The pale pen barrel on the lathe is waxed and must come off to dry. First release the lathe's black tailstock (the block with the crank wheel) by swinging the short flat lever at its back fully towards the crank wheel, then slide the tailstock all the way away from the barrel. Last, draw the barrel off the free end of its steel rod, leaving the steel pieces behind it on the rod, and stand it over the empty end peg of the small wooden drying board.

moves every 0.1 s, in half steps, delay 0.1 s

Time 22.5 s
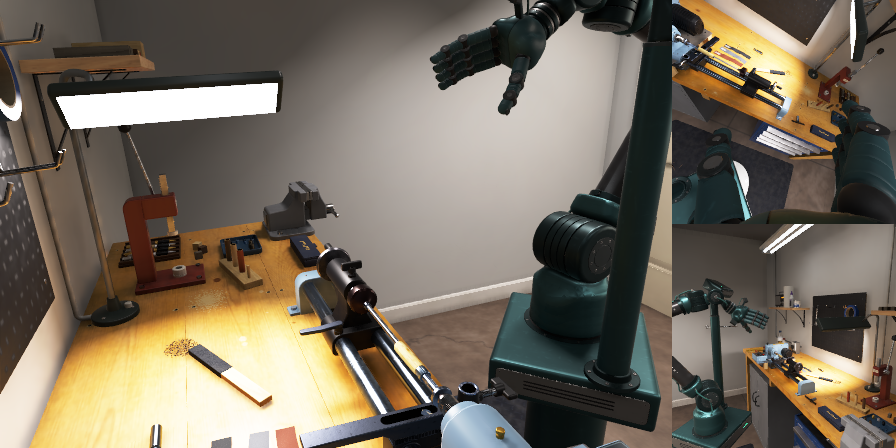C519 R557508461424561476445460573126t500424645i535574647m512574647r488574647l465574647

hold
Ri500503499l500503499
Ri500511495l500511495
Ri500517491l500517491
Ri500521487l500521487
Ri500517489l500517489
Ri500512492l500512492
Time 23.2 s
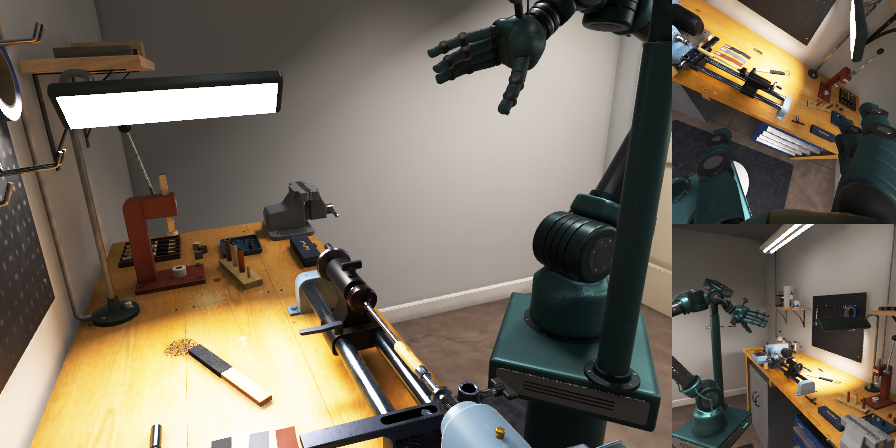C519 R557508461424561476445460573126t500424645i535595635m512574647r488574647l465595635

Ri500508494l500508494
hold
hold
R492506496503498498500
R481518492508496497500
R473526488511494494500
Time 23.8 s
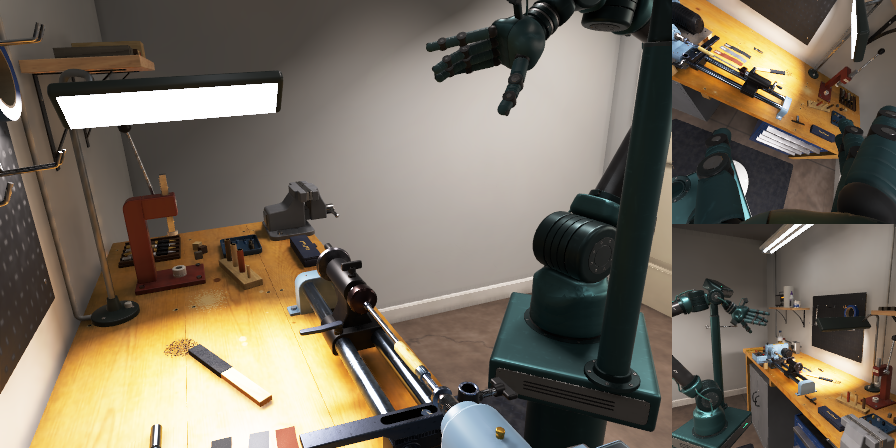C519 R555509460425562476443459572126t500424644i535603629m512574647r488574647l465603629

R474524489511494494500
R474522489511494494500
R477522490509494496500
R476522491509494496500
R477522493508494494500
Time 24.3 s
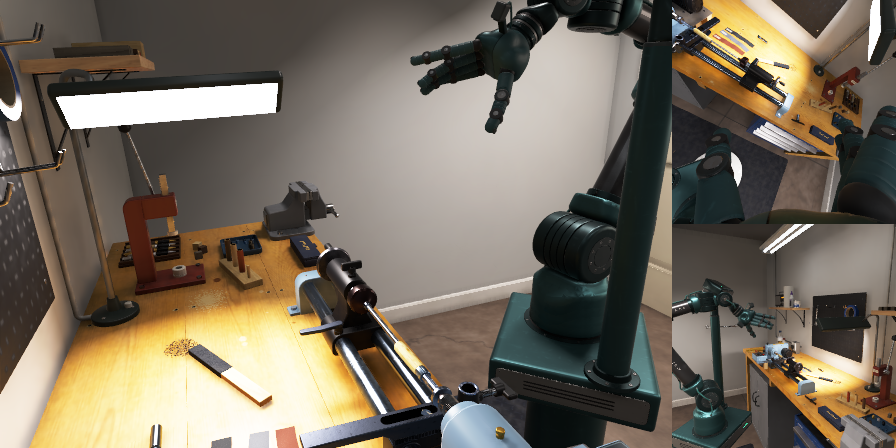C519 R549515458429567478438456565126t500424644i535603629m512574647r488574647l465603629

R463530488514492492500
R440546477522486489500
R414556470528482487500
R399550473526482488500
R393542475524480489500
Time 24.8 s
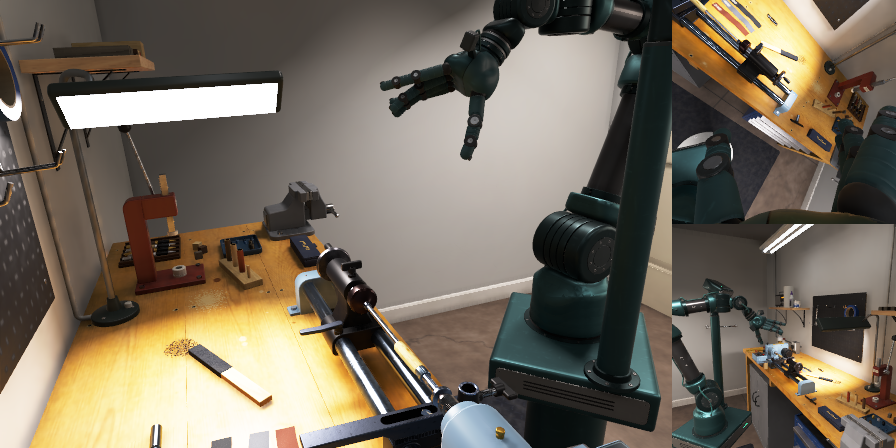C519 R533526453438577483427452549126t500424644i535603629m512574647r488574647l465603629

R390538481523480490500
R389534479523480490500
R390532478522480493500
R391534472522478493500
R393534465524476495500
